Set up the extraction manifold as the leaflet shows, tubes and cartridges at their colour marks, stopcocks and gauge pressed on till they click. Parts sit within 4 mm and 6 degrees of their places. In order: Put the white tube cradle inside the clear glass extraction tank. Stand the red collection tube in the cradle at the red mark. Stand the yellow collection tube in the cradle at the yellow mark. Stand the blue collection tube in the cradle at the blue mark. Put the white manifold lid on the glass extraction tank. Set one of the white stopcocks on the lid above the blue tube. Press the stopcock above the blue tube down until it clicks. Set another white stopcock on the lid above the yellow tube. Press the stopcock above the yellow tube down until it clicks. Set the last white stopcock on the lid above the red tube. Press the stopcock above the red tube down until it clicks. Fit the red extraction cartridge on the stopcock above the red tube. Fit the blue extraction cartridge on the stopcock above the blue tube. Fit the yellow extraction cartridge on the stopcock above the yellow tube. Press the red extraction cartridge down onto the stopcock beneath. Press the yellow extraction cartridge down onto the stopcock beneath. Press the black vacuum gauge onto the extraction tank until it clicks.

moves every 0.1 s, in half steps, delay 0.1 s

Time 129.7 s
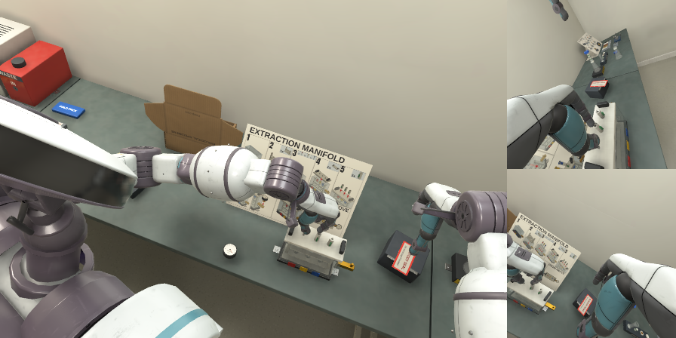C549 R609660355501600500534500594059t522503653i521613655m509554593e592641222 L566714385504600501402505481008t521462653i523422655m509445593e440704420

L452490519500490500500i500498500
L427500529500484500500
L411506535500478500500e422516519
L404510538500472500500e417514515
L404514538499470502500e415516510
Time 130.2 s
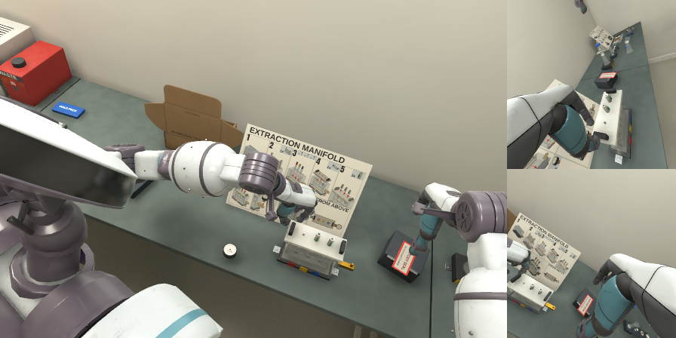C549 R609660355501600500534500594059t522503653i521613655m509554593e592641222 L549713392505600502406505466011t521464653i523419655m509445593e427706423

L404514538499468502500e419516505
L406514539499466502500e421516501
L407514538501464503500e425514499
L411514535501464503500e431510496
L414514535501464503500e432508495
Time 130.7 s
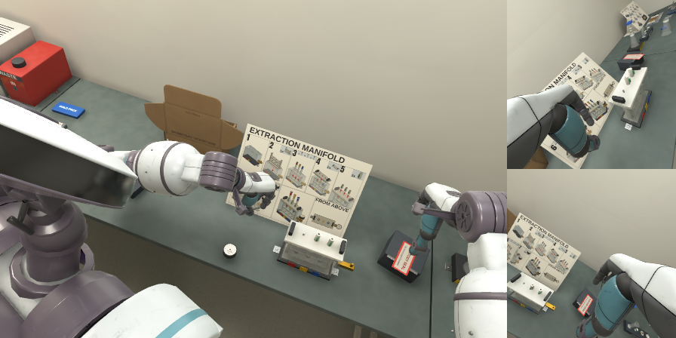C549 R609660355501600500534500594059t522503653i521613655m509554593e592641222 L523716401505600502421505439011t521464653i523419655m509445593e404711424

L416514534502462501500e436508492
L419514534502462501500e439508492
L420516532501464503500e443508489
L422516533501464503500e444504490
L422514533501464503500e445502489
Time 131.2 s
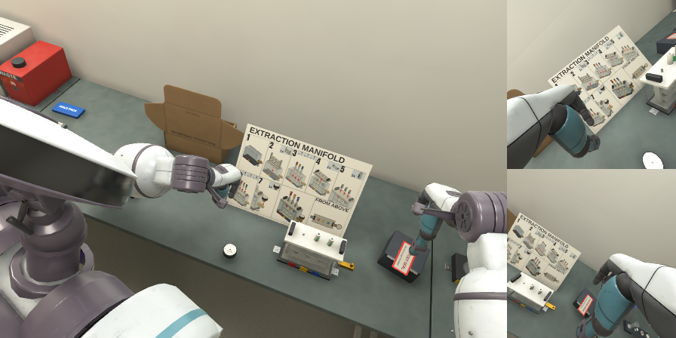C549 R609660355500600500534500594059t522503653i521613655m509554593e591641222 L500720410504600504446505416011t521464653i523419655m509445593e386713421

L420514532501464503500e447502487
L420514532501462503500e445500486
L423516531499462502500e445498486
L422512533502464501500e443490492
L419514534501464503500e438446527
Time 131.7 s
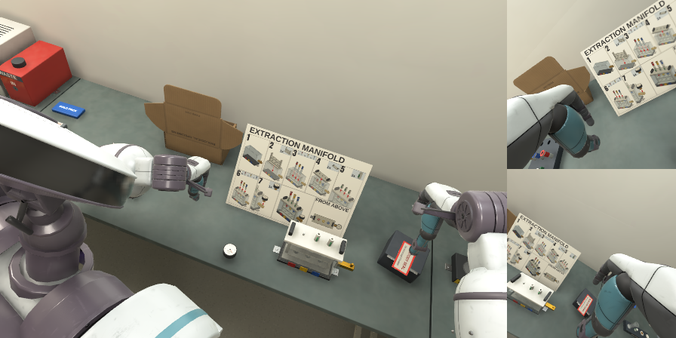C549 R609660355501600500534500594059t522503653i521613655m509554593e591641222 L479724419502600504477505403011t521464653i523419655m509445593e370713418

L416514534501464503500e433398559
L414510538501462503500e431382560
L412512537499462502500e433402538
L410510537499464502500e431422515
L407512538499464502500e426440497
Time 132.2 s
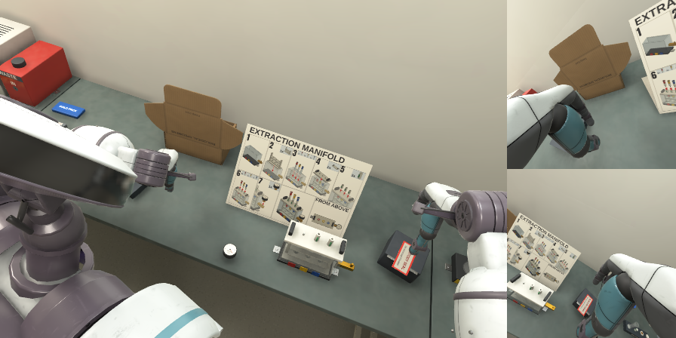C549 R609660356501600500534500594059t522503653i521613655m509554593e591641222 L455727428500600505511505401011t521464653i523419655m509445593e351691427

L404512538499466502500
L403514540499468502500
L404514538499470502500
L412512537500474500500
L422512533502480501500
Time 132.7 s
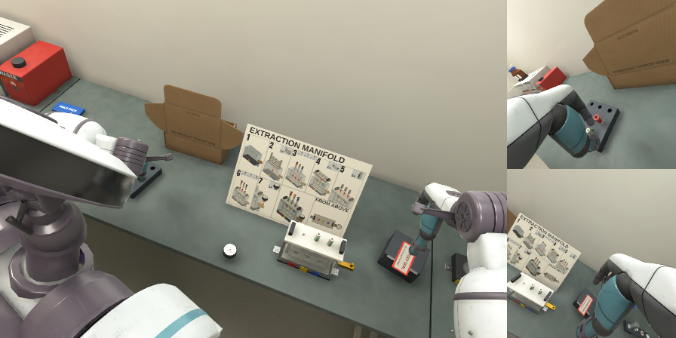C549 R609660355501600500534500594059t522503653i521613655m509554593e591641222 L429731438499600504540504409011t521464653i523419655m509445593e330675423

L436514526501484503500
L452516519499488502500e469454492
L472522510
L491522503
L500516500
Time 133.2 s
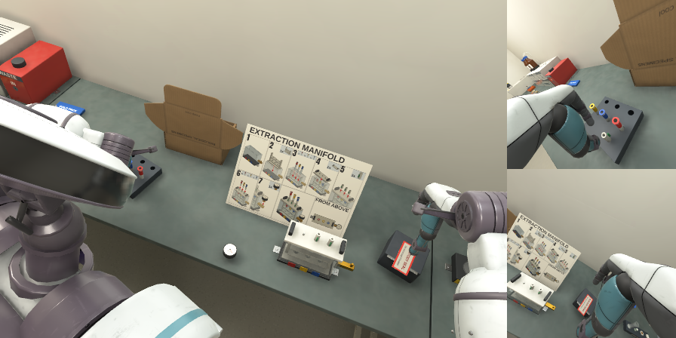C549 R609660355501600500534500594059t522503653i521613655m509554593e591641222 L416735443498600504550504413011t521464653i523419655m509445593e319661419

hold
hold
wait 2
L502516504500504500500
L505532508500508500500
L505542508501510498500
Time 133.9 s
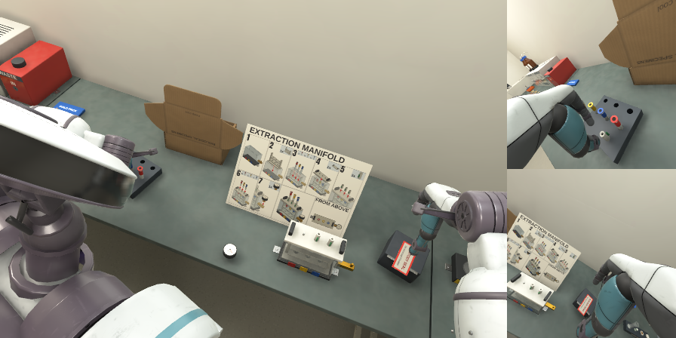C549 R609660355501600500534500594059t522503653i521613655m509554593e591641222 L416738443497600504549505413011t521464653i523419655m509445593e319663419

L503542507501508498500
L501534503
L502524501
hold
L500502500
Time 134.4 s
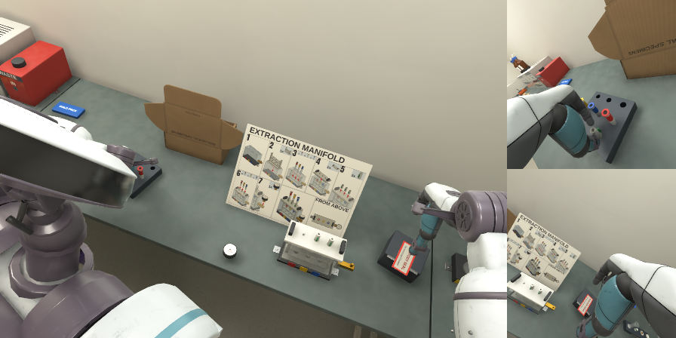C549 R609660355501600500534500594059t522503653i521613655m509554593e591641222 L417747445498600504544505410011t521464653i523419655m509445593e319666418

hold
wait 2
Lt500497500i500504500
Lt500495500i500505500
Li500505500
Lt500496500i501506500
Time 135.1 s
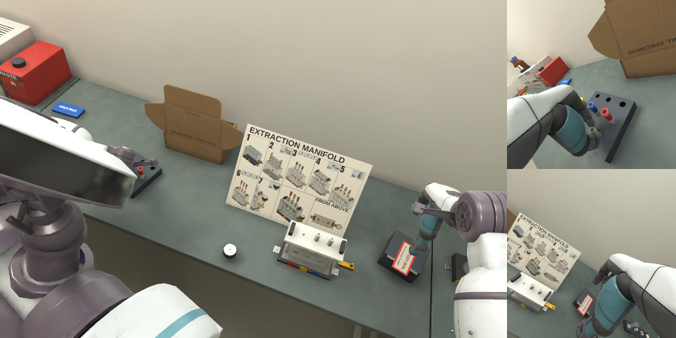C549 R609660355501600500534500594059t522503653i521613655m509554593e592641222 L417748445498600504544505410006t521461653i523423655m509445593e319666418

Lt500496500i501505500
Li501506500
Lt500501500i500501500
Lt501493498i501509497m500500498
L500502500t502484494i503517493m500501496
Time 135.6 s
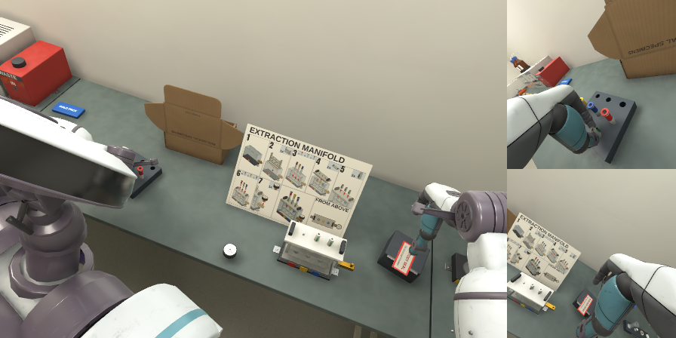C549 R609660355501600500534500594059t522503653i521613655m509554593e592641222 L417748445498600504544505410002t521459653i524428656m509445593e319666418

Lt503477492i504522491
Lm500500496
Lt503478492m500500496
Lm500500496
Lm500500496
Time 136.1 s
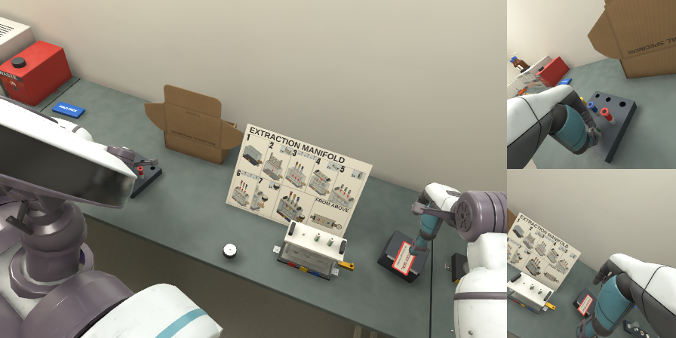C549 R609660355501600500534500594059t522503653i521613655m509554593e592641222 L417748445498600504544505410000t521457652i525430654m509446587e319666418

hold
Lm500500496
hold
L501490498m500500496
L504472498500502500500
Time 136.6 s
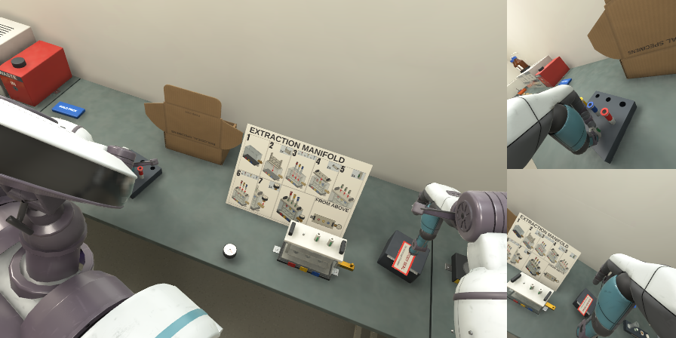C549 R609660355501600500534500594059t522503653i521613655m509554593e592641222 L417748445498600504544505410000t521456652i525430655m509446582e319666418

L523460491500510500500
L552462479500518500500m500498498
L575470468500526500500
L589474462500532500500e549550520
L589478462500536500500e551544521
